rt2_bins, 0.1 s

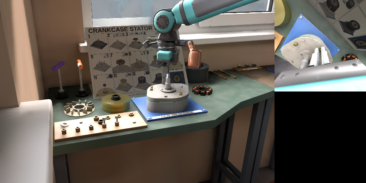R 637 -240 81, 0 0 -100, -18 -98 0, 9. Base. Camera 611 690 396, 14 -92 -36, -99 -14 -1

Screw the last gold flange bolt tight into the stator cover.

0 128 128 128 128 128 128 255 128 128 128
